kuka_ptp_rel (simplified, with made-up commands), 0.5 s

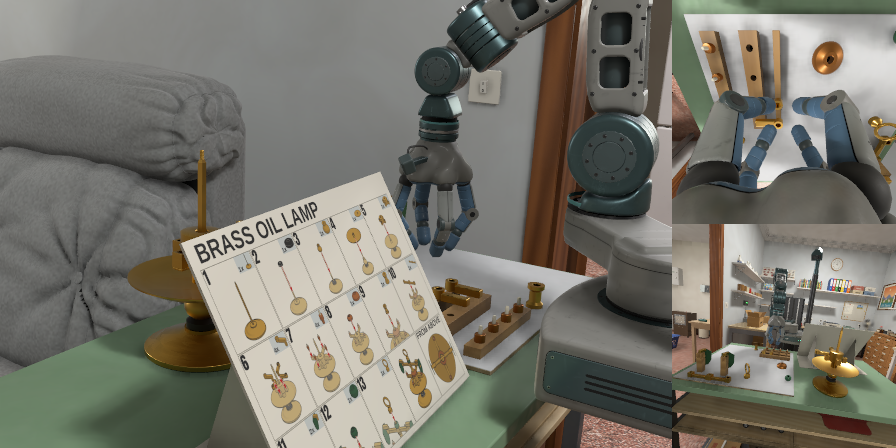R joints 46 -55 -3 137 0 46 53, 426 -81 131, 0 0 -100, 71 -70 0, 38, tips 0 -28 158, 28 0 157, 0 29 157, -29 0 158. Torso joints 589. Base. Camera -136 1074 498, 52 -81 -26, -84 -55 4

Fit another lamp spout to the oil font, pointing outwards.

PTP_REL {A1 8.62, A2 -9.22, A3 5.09, A4 1.44, A5 -0.04, A6 -6.55, A7 0.65}
GRIP(38.3)
